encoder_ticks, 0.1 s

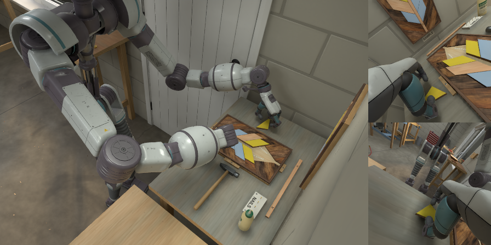R joints 78 25 -98 84 112 -85 -111, 526 -11 874, -3 1 -100, -97 24 3, 22, tips 24 28 134, 25 87 135, 9 55 80. L joints 33 16 5 85 32 -78 -29, 759 337 900, 4 -1 -100, -92 40 -4, 30, tips 24 -23 135, 24 -94 136, 9 -54 93. Torso joints 568. Base. Camera 804 -719 1897, -30 62 -73, 89 46 3
2935,2328,938,3003,3318,1082,787,22,24,28,134,25,87,135,9,55,80,2420,2232,2105,3015,2412,1163,1723,30,24,-23,135,24,-94,136,9,-54,93,568,0,0,2048

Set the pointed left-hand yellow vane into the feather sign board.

2940,2327,956,2991,3332,1088,823,8,25,39,130,26,76,131,9,56,78,2420,2232,2105,3014,2412,1163,1722,30,24,-23,135,24,-94,136,9,-54,92,568,0,0,2048
